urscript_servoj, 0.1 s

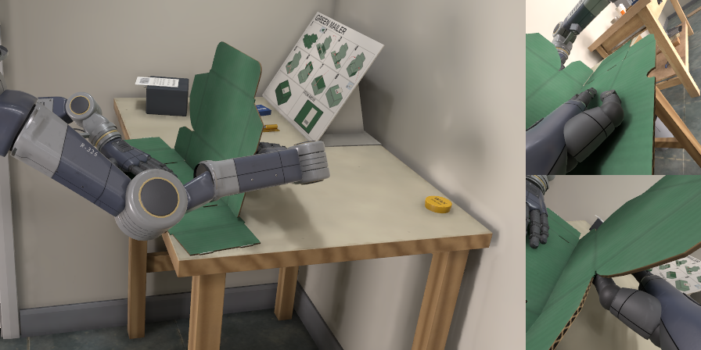R joints 29 63 -47 38 102 -76 -83, 651 -158 822, 16 39 -91, 25 87 42, 51, tips 72 82 76, 26 143 97, 4 153 102, -18 145 97, -40 124 84. L joints 57 37 -86 96 76 -53 -48, 451 27 747, 13 -32 -94, -32 88 -34, 50, tips 52 -88 67, 22 -148 91, 1 -158 95, -22 -149 92, -39 -124 83. Torso joints 468. Base. Camera -85 -1152 1389, 54 74 -40, 83 -56 9
servoj([0.4998, 1.1035, -0.8263, 0.6688, 1.7752, -1.3203, -1.4524]) # right
rq_move(119) # right
set_thumb([0.072, 0.082, 0.076]) # right
set_index([0.026, 0.143, 0.097]) # right
set_middle([0.004, 0.153, 0.102]) # right
set_ring([-0.018, 0.145, 0.097]) # right
set_little([-0.040, 0.124, 0.084]) # right
servoj([0.9930, 0.6518, -1.5009, 1.6803, 1.3206, -0.9201, -0.8326]) # left
rq_move(123) # left
set_thumb([0.052, -0.088, 0.067]) # left
set_index([0.022, -0.148, 0.091]) # left
set_middle([0.001, -0.158, 0.095]) # left
set_ring([-0.022, -0.149, 0.092]) # left
set_little([-0.039, -0.124, 0.083]) # left
set_torso([0.468])
set_base([0.000, 0.000, 0.0000])

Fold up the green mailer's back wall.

servoj([0.5462, 1.0765, -0.8621, 0.7993, 1.7371, -1.3861, -1.3331]) # right
rq_move(115) # right
set_thumb([0.076, 0.080, 0.075]) # right
set_ring([-0.018, 0.145, 0.098]) # right
set_little([-0.041, 0.125, 0.082]) # right
servoj([0.9504, 0.6765, -1.5065, 1.6555, 1.2808, -0.9463, -0.7757]) # left
rq_move(163) # left
set_thumb([0.049, -0.087, 0.065]) # left
set_index([0.031, -0.140, 0.101]) # left
set_middle([0.012, -0.150, 0.105]) # left
set_ring([-0.010, -0.139, 0.103]) # left
set_little([-0.040, -0.120, 0.087]) # left
set_torso([0.467])
set_base([0.000, 0.000, -0.0001])
